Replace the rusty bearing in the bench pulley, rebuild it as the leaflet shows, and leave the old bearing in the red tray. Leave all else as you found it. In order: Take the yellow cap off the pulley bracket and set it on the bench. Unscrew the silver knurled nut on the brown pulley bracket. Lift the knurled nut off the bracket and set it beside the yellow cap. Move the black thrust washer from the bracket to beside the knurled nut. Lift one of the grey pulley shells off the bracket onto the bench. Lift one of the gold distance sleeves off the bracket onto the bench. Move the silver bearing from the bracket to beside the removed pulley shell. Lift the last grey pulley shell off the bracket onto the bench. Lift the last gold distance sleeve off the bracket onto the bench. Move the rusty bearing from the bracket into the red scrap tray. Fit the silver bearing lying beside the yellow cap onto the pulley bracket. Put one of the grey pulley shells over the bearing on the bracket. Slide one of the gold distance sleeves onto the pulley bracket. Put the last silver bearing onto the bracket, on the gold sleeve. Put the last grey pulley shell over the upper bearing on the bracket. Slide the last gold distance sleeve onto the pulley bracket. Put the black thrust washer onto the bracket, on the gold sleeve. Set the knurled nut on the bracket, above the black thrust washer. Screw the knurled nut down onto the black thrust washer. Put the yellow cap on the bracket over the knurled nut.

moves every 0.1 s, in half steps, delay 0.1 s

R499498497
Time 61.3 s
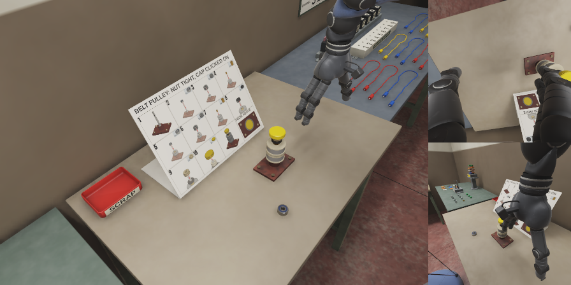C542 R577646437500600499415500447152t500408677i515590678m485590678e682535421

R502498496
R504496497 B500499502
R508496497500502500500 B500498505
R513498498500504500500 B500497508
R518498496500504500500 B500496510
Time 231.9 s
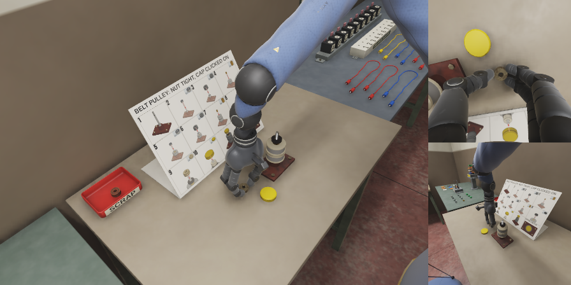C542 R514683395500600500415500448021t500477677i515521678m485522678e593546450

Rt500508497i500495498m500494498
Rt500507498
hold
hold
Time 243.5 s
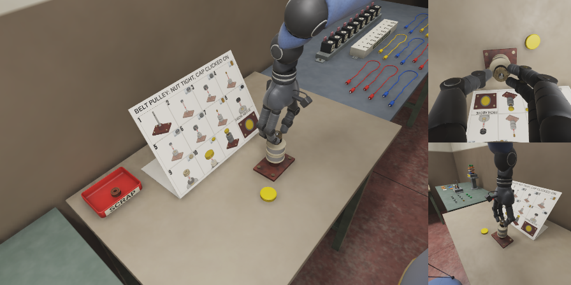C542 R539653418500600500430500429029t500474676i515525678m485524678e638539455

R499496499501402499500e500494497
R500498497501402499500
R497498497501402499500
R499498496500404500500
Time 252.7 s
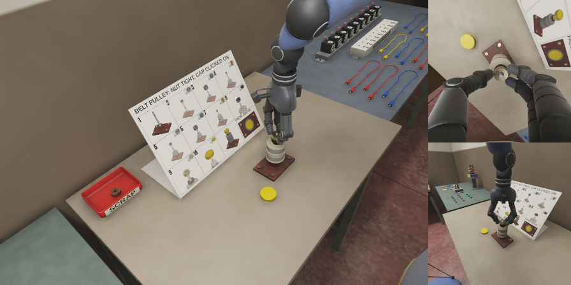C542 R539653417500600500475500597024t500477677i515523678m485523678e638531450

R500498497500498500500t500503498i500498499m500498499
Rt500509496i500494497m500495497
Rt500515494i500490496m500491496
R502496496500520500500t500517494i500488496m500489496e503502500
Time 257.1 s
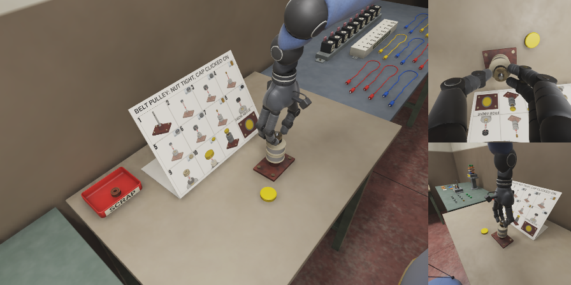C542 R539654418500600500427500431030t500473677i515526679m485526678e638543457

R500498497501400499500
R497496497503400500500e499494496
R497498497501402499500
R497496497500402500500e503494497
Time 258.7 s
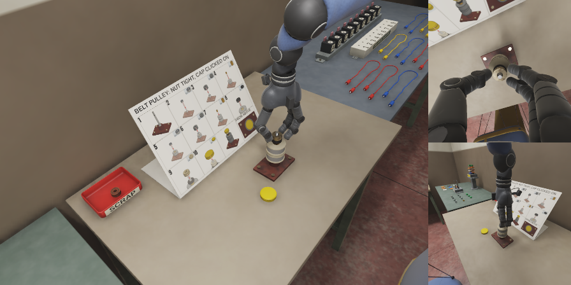C542 R539654418500600500588500547031t500472677i515526679m485526678e637535452

R502498496501402499500e503494497
R503498497501402499500
R502498496501402499500e502494496
R502498496500404500500t500503500i500496500m500498500
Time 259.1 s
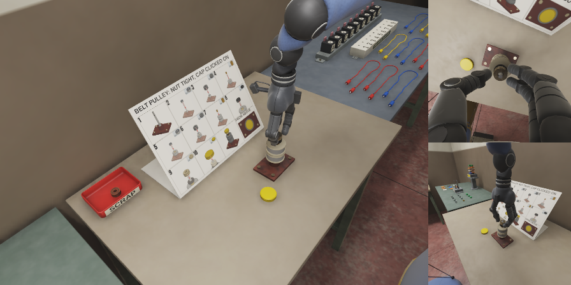C542 R539654417500600500536500593031t500472677i515526679m485526678e637533451

R502496496500414500500t500506500i500494500m500495500e504494496
R501496499500430500500
R501496499500456500500t500506500i500499500m500495500
R500498497500482500500t500501500m500495500
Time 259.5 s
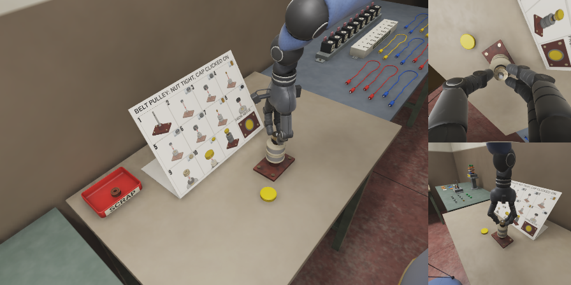C542 R539654417500600500475500597023t500477677i515522679m485522678e638531450

R500498497t500503499i500496499m500499500
Rt500508497i500490497m500495498
R500498497500502500500t500512495i500489496m500493497
R500498497500520500500t500515494i500487495m500491496
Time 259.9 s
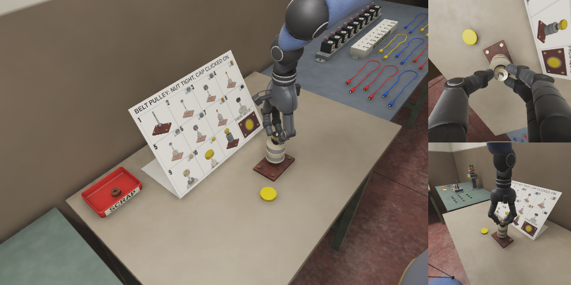C542 R539654418500600500468500595020t500478677i515521679m485520678e638531450

R500498497500546500500t500519492i500484494m500487495e500506503
R500496497500570500500t500521491i500483494m500486495
R499496496500588500500t500522490i500482493m500485494
R499496499500596500500t500524489i500480492m500483493e501512510
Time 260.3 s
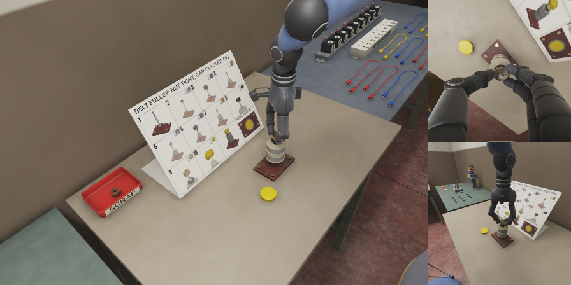C542 R539654417500600500504500600018t500479676i515520678m485519677e638532450

R499496499500598500500t500527487i500478491m500481492
R499496499500598500500t500528487i500478491m500481492e502510509
R500496500500600500500
R501496499500600500500e502512509
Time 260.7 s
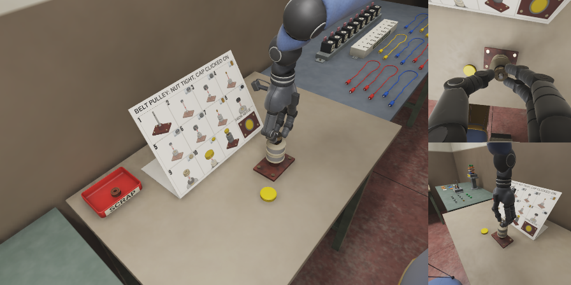C542 R538654417500600500568500573018t500479676i515520678m485519677e637534452

R501496499501600501500
R501496499501598501500e505512509
R501496499499600501500
R503496500499598501500e504512507
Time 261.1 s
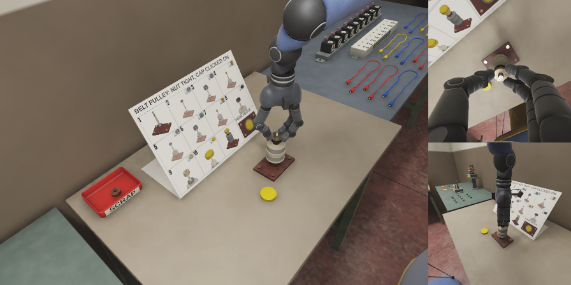C542 R538654418500600500600500509018t500479676i515520678m485519677e637536453

R503496500500598500500
R504496499500598500500e503510506
R504496499500598500500
R504496499500598500500e505514509
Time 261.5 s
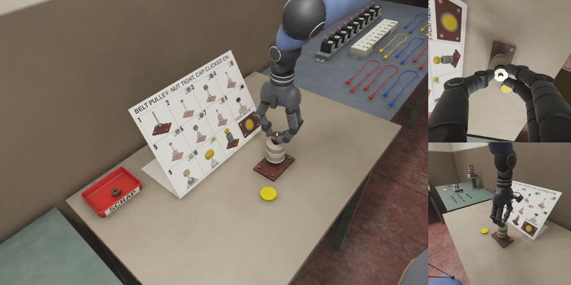C542 R538654418500600500581500442018t500479676i515519678m485519677e637538454

R504496499500598500500
R506496497500598500500e505512509
R504496496500598500500
R504496496500598500500e504510507
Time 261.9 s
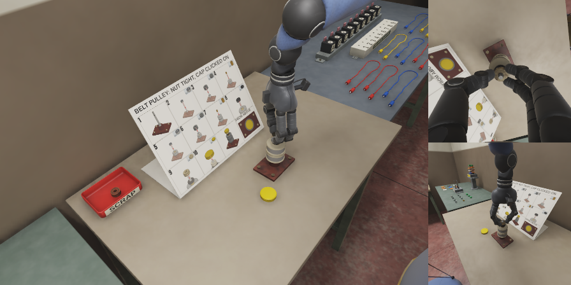C542 R539654419500600500522500403018t500479676i515520678m485519677e637540456

R504496496500598500500
R504496496500598500500e505510506
R504496496500598500500
R505496493501598501500e505510506
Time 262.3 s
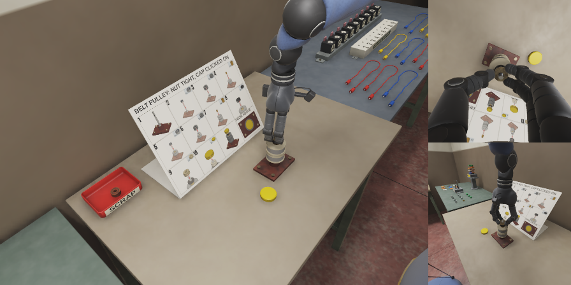C542 R539654419500600500453500412018t500479676i515520678m485519677e638542457

R503496494501598501500e505510506
R503496494499598501500
R502496493499598501500e504512507
R502498493500600500500
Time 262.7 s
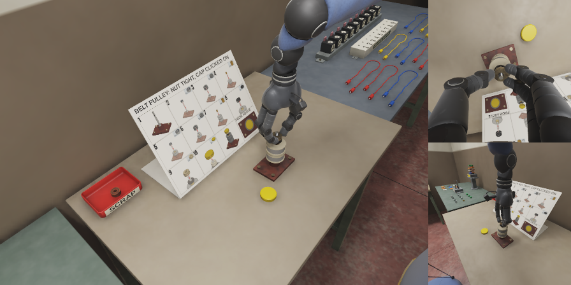C542 R539654418500600500407500464017t500479676i515520678m485519677e638544458

R502496493500594500500t500517493i500486495m500488496e500508506
R500496494499578501500t500503499i500498499m500498499
R500498494500548500500t500499500i500501500m500501500
R502498496500500500500t500498500i500502500m500502500e503502500
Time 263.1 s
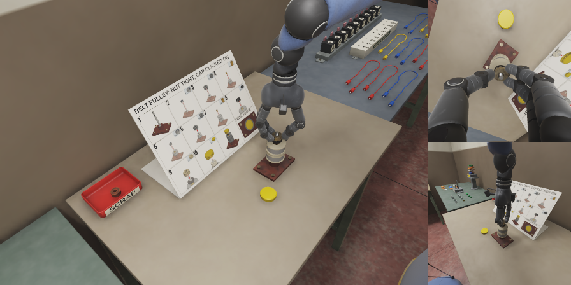C542 R540654418500600500403500525020t500478676i515521678m485520677e638545458

R500498497500456500500t500496500i500503500m500503500e504498499
R500496497500424500500t500496500i500503500m500503500
R500496497501408499500m500503500e503500500
R500498500501402499500e503496497
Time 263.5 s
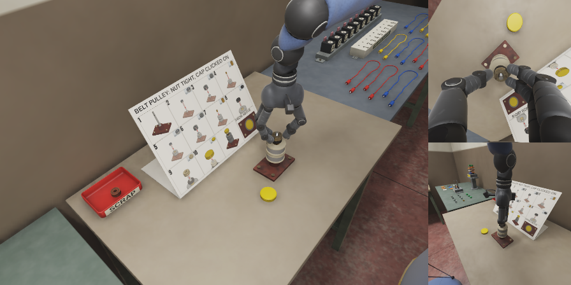C542 R540654418500600500401500489027t500474676i515524678m485524678e638544458

R500498500501402499500i500501500m500501500
R499498499500402500500t500499500i500501500m500501500e504496499
R499498499500402500500
R499496499500402500500e503496497
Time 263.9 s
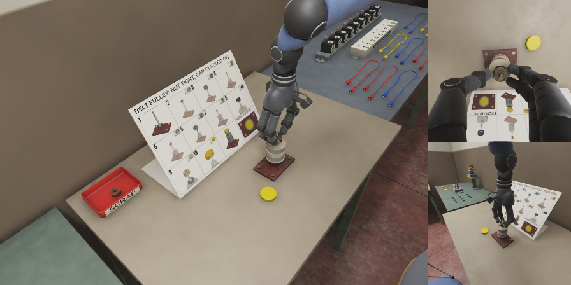C542 R539654418500600499432500427030t500473676i515526678m485525678e638543457

R499496499503402500500m500501500
R497496497503402500500e502494496
R499498496501404499500
R499498496501402499500e501496499
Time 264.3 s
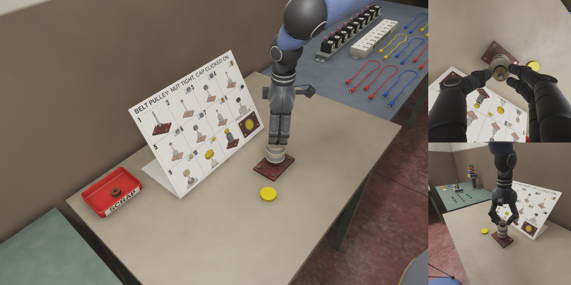C542 R539654419500600500496500400031t500473676i515526678m485526678e638541456

R500498497500402500500
R499496496500402500500e504494496
R499496496500402500500
R499496496503402500500e500492494
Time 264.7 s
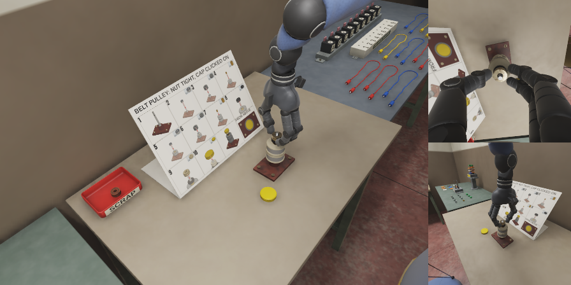C542 R539654418500600499562499422031t500473676i515526678m485526678e638540455

R500498497503402500500
R499498496501402499500e502490496
R500498494500404500500
R500496494500402500500e504494496
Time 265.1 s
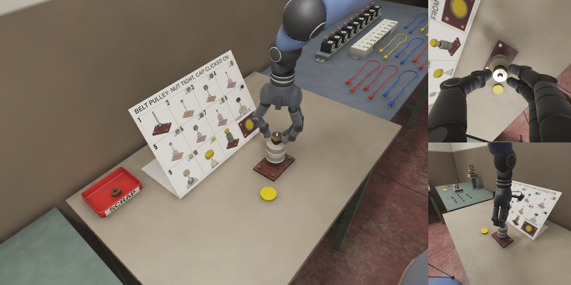C542 R538654418500600500598500482031t500473676i515526678m485526678e637537454

R502496496500402500500
R500496497501402499500e502494496
R502498496501402499500
R500496494500410500500t500505500i500494500m500494500e503494497
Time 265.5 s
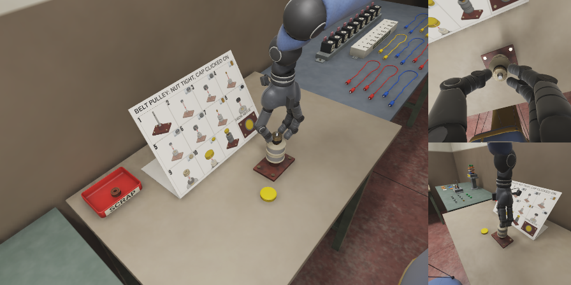C542 R539654418500600500582500558031t500473676i515526678m485526678e637535452

R500496494500424500500m500490500
R502496496501446501500m500496500
R503500497500472500500t500505500i500499500m500495500
R500498497500492500500t500508497i500493497m500496498
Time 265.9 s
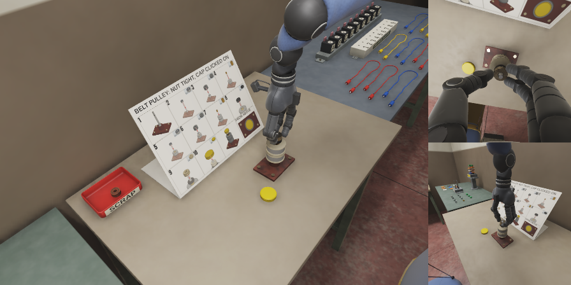C542 R539654417500600500553500585022t500476677i515522679m485520678e637534452

Rt500518492i500484494m500488495
R500498497t500527486i500477490m500480491
R501498499500516500500t500528486i500476490m500479491
R500496500500554500500t500529486i500475490m500478491e504506504
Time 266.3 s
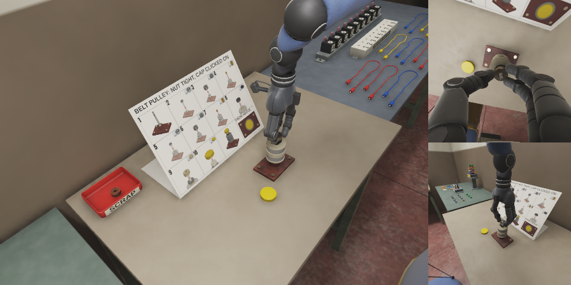C542 R539654417500600500552500585018t500479676i515520678m485519677e637534452

R500496500500586500500
R500496500500598500500e502512509
R500496500499602501500m500479492
R500496500501600501500e505512509
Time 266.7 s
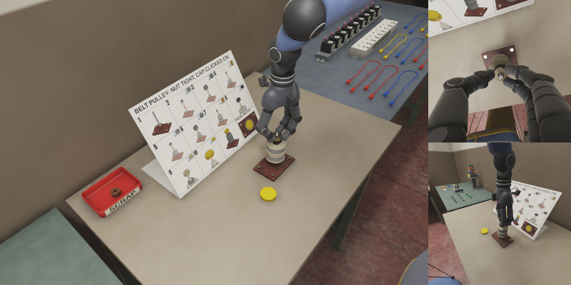C542 R538654418500600500591500541017t500479676i515520678m485518677e637535452

R501496501500600500500
R503496500500600500500e504510507
R503496500500602500500
R503496500500600500500e505512509
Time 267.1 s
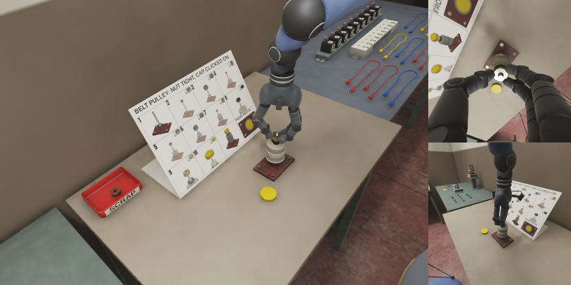C542 R538654418500600500596500471017t500479676i515520678m485518677e637537454

R503496500499600501500
R504496499501600501500e508512509
R504496499500600500500
R506496497500600500500e505510506
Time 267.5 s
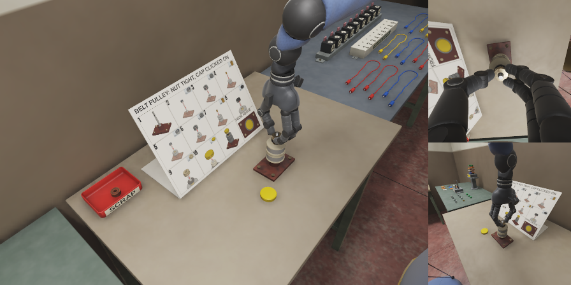C542 R538654418500600500554500416017t500479676i515520678m485518677e637539455

R506496497500602500500
R506496497500600500500e504512507
R506498497500598500500
R506498495500590500500e505510506
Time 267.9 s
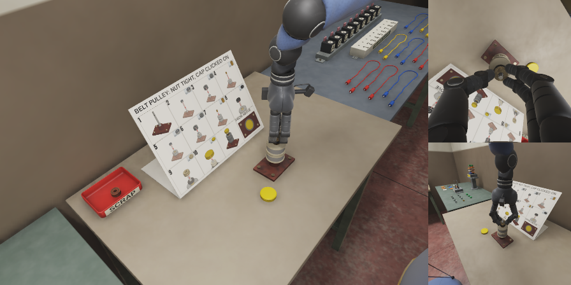C542 R539654419500600499485499401017t500479676i515520678m485518677e638541456

R506496495500582500500e504508504
R506496495500570500500e504508504
R503498494500562500500e503508506
R503496494500554500500
